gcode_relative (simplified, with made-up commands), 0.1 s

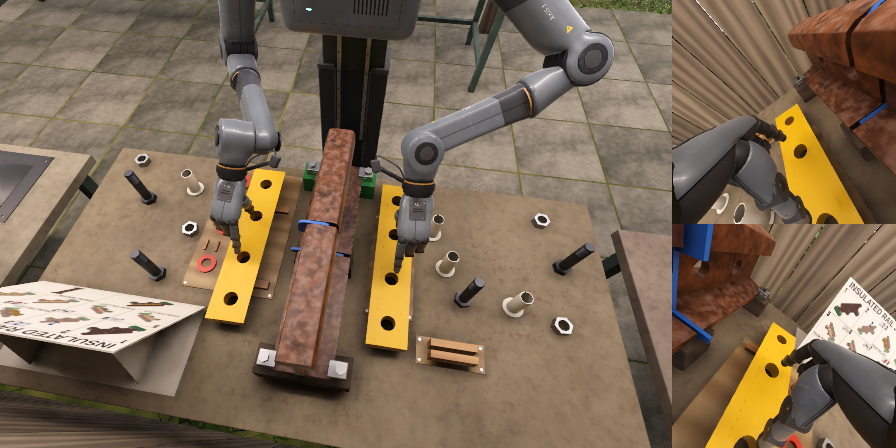R 467 -201 83, 4 -1 -100, 99 -12 4, 66, tips 17 -10 123, 29 101 125, 6 44 75, -13 41 67. L 469 180 106, 4 0 -100, -99 -11 -4, 67, tips 17 10 123, 29 -103 125, 6 -44 75, -13 -41 66. Base. Camera 840 87 795, -51 -8 -86, -15 99 0

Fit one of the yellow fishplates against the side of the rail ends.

T1 G91 G1 X0.0 Y0.0 Z0.0 A0.0 B0.0 C0.0 S65.5
T2 G91 G1 X-0.6 Y1.3 Z-6.0 A0.0 B0.0 C0.0 S67.0
